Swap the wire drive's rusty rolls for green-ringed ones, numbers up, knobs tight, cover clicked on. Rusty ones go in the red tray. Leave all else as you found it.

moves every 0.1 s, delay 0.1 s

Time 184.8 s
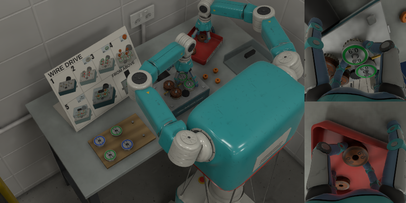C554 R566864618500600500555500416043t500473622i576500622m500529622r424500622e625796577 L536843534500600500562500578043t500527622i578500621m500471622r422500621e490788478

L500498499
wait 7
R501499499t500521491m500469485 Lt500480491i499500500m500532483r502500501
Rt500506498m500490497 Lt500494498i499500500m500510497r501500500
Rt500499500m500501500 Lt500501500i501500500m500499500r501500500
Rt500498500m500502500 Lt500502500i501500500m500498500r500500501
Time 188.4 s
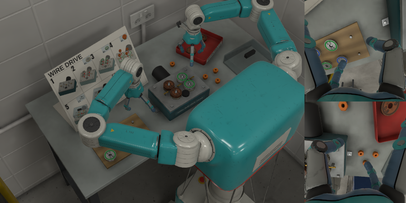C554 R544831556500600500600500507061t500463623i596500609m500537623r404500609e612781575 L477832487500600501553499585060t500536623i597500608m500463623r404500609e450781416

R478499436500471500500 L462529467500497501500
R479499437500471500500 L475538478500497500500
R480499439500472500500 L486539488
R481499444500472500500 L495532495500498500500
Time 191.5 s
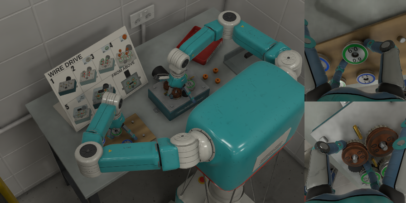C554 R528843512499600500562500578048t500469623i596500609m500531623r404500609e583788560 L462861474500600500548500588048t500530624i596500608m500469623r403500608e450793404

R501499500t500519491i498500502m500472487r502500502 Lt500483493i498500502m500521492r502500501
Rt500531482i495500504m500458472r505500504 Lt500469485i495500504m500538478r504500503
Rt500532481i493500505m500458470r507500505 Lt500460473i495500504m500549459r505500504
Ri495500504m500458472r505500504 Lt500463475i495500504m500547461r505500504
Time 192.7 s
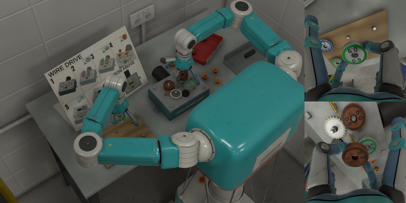C554 R537830531500600500557500582043t500472622i579500620m500528622r420500620e602780571 L472834480499600501551500586043t500527622i582500619m500471623r420500620e450781413

R529499556500492500500t500529484i497500501 L552488530500503499500t500471485r504500502
R529498556501492500500 L553494531500503500500
R529497556501491500500 L553497531500503500500m500539476r503500501
R529497556500491500500 L553498531500503500500t500472485i501500499e518499553
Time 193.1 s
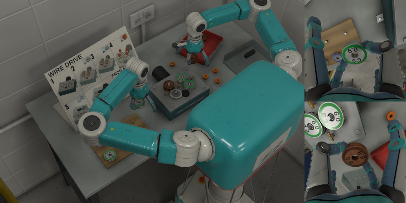C554 R550830556500600500546500589043t500472622i576500621m500528622r425500622e622780577 L494830492500600500555500583043t500527622i580500621m500471623r424500622e454782436

R529498555500492500500 L553499531500503500500m500538477
R529498555501492500500 L553498531500503500500i500500499
R528498555501491500500 L550498528501503500500i498500501
R528501555500491500500 L544501524501504500500
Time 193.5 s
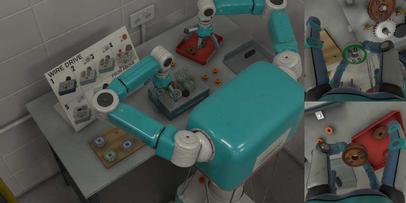C554 R562830580500600500534500594043t500472622i576500622m500528622r425500622e637781578 L516830506500600500559501581043t500527622i579500620m500471623r425500622e467781458

R527511552500492500500 L532506518t500473486i496500502
R525524548501492500500 L517511510500502499500i498500501
R519535536501491500500 L506511503500502499500
R511540521501491500500e503515500
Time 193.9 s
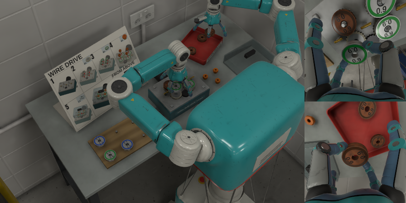C554 R574838602500600499523501597043t500472622i576500622m500528622r425500622e643785577 L528834512500600500562500578043t500527622i577500622m500471623r425500622e473783465

R505536510501492500500e499513500
R503526503501494500500
R501515500
R500505499
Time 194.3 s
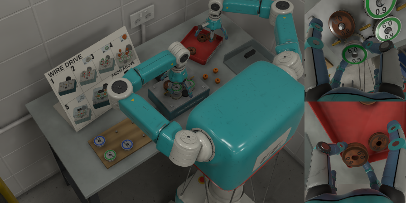C554 R576853606500600500512500599043t500472622i576500622m500528622r425500622e642790577 L528834512500600500563500578043t500527622i577500622m500471623r425500622e473783465

L501498499
hold
hold
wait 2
R500497498
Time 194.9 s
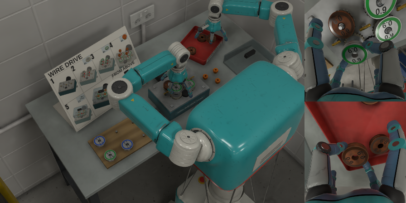C554 R576853606500600500512500599043t500472622i576500622m500528622r425500622e642790577 L528834512500600500563500578043t500527622i577500622m500471623r425500622e473783465

hold
hold
hold
R501499500 L501499499
R501501500 L501501499
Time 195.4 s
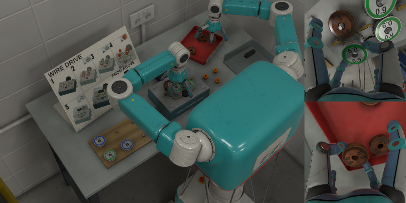C554 R575853606500600500512500599043t500472622i576500622m500528622r425500622e642790577 L528835512500600500563500578043t500527622i577500622m500471623r425500622e473783465

R501503499 L501504499
R500504499 L501504499
R500504499 L501504499
R501503499 L501503499
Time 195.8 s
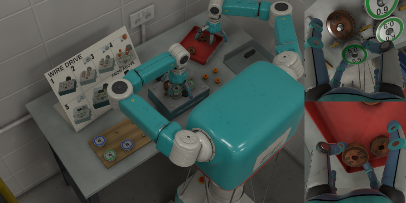C554 R575856605500600500512500599043t500472622i576500622m500528622r425500622e642791577 L528837512500600500563500578043t500527622i577500622m500471623r425500622e473785465

R501503499 L501503499
R501503499 L501504499
R500503499 L500504499
R500504499 L500504499
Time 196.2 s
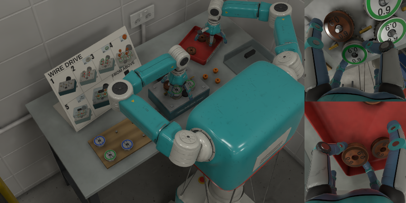C554 R575858605500600500512500599043t500472622i576500622m500528622r425500622e642792577 L528839512500600500563500578043t500527622i577500622m500471623r425500622e473786465

R501504499 L500503499
R501503499 L501504499
R501503499 L501504499
R500504499 L501504499
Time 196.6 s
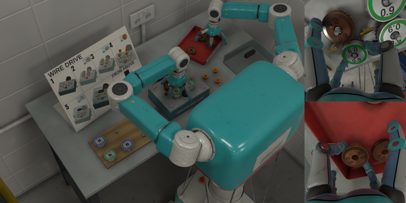C554 R576861605500600500512500599043t500472622i576500622m500528622r425500622e642793577 L528842512500600500563500578043t500527622i578500621m500471623r425500622e473788465

R500504500 L501502499
R501503500 L501500499
R501503499
R501503499
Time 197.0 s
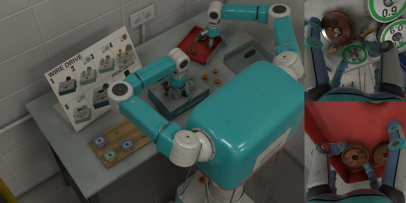C554 R576863605500600500512500599043t500472622i576500622m500528622r425500622e641795577 L528843512500600500563500578043t500527622i579500621m500471622r425500622e473788465

R501502500
R501500500
hold
hold
R501498500 L501498499
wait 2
R500498499
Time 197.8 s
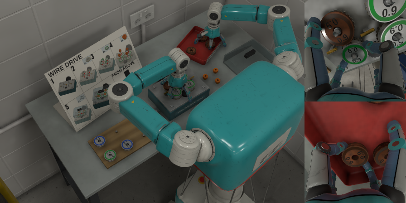C554 R576864606500600500512500599043t500472622i576500622m500528622r425500622e641795577 L528843512500600500563500578043t500527622i579500621m500471623r425500622e473788465

R501498499
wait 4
Rt500516493m500477490 Lt500485494i499500501m500522491
Rt500500499m500499500 Lt500499500i500500501m500501500
Rt500499500m500501500 Lt500501500i499500500m500499500
Rt500498500m500503500 Lt500502500m500498500
Rt500498500m500504500 Lt500503500i497500501m500497500
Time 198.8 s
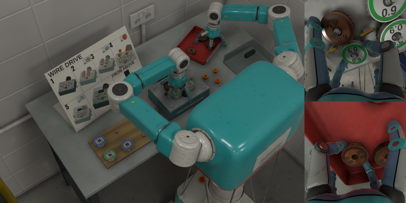C554 R576864605500600500512500599047t500469623i576500622m500530623r425500622e641795577 L528842512500600500563500578048t500529623i579500621m500468623r425500622e473788465

Rt500495500i506500497m500506500r494500497 Lt500506500i504500498m500495500r494500497
Rt500495500i513500493r489500494 Lt500506500i509500494r489500494
Ri514500492r485500491 Li513500491r485500491
Ri513500491r488500493 Li511500492r487500492
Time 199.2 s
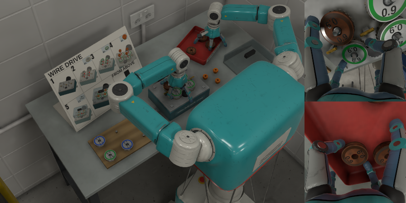C554 R576864606500600500512500599058t500464623i584500617m500535623r418500618e641795577 L528842512500600500563500578058t500535623i585500617m500464623r418500618e473788465

Ri509500493r492500495 Li508500494r490500493
Ri506500495m500501501r494500495 Li505500496r494500495
R500498499r496500496 L500498499r496500497
R500489499i502500498 L500488499i502500498r497500498
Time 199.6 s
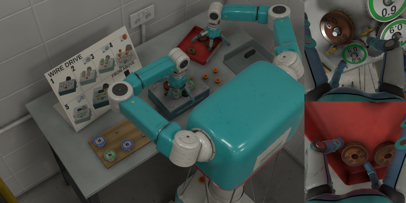C554 R576864606500600500512500599059t500463623i594500610m500536623r407500611e641795577 L528842512500600500563500578060t500536623i595500610m500463623r406500610e473788465

R500475499 L500473499
R499459497500501500500 L491468489
R497448493500503500500 L474476472500499501500
R491444485500507500500 L459486459500498500500
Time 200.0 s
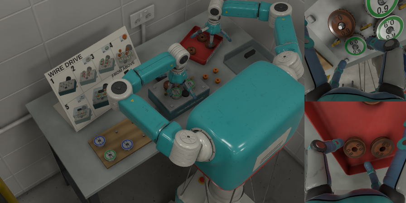C554 R575852605500600500513500599060t500463623i596500608m500537623r404500609e643788577 L525833509500600500563500578060t500536623i596500609m500463623r404500608e468782460

R484450474499512500500 L454494453500498500500
R478462464499515500500 L453498452500498500500
R472477455500516500500 L453499452500498500500
R468488450500517500500 L453499452499498500500
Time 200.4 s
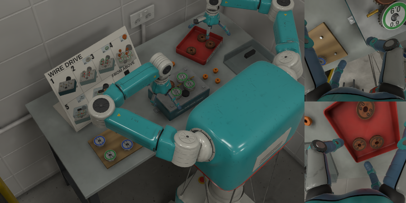C554 R567833593500600500531500595060t500463623i596500608m500537624r404500608e637782578 L505831490500600501560499580060t500536623i596500608m500463623r404500609e454781433

R467494449500517500500 L453499453499498500500
R468498450499517500500 L454499453500497500500
R468499449499516500500 L454499453
R468499448500516500500 L453499452499498501500
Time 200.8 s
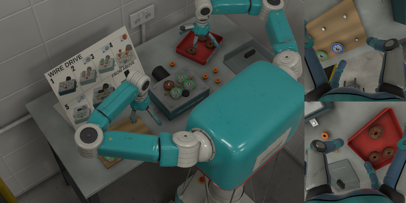C554 R553831572500600500554500584060t500463623i596500608m500537624r404500608e623782577 L484831470500600501557499582060t500536623i596500608m500463623r404500609e450778402

R468499449500517500500 L453500452499497501500
R468499450500517500500 L455508455500497500500
R467499449500517500500 L458521458500498500500
R467499449500517500500e455497481 L467533466500498500500
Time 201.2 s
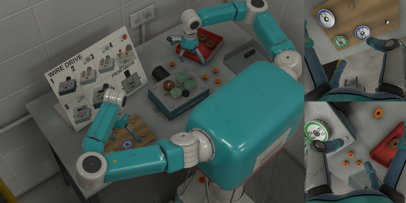C554 R539831550500600500572500569060t500463623i596500608m500537624r404500608e605783573 L464834451500600501554499584060t500536623i596500608m500463623r404500609e458773377

R467499449500517500500 L478541478500498501500
R469499452500516501500 L489539490500498501500
R473500457499516501500 L496529496e497508503
R480503468499515500500 L500516499500499500500
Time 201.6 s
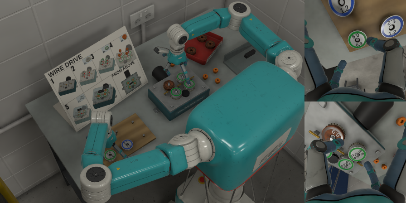C554 R524832529500600501587500549060t500463623i596500608m500537624r404500608e587782563 L456850443500600500552500586060t500536623i596500608m500463623r404500609e459775374

R489509482500511500500 L501505500
R496510493500506501500
R500505498
R501500499500501500500
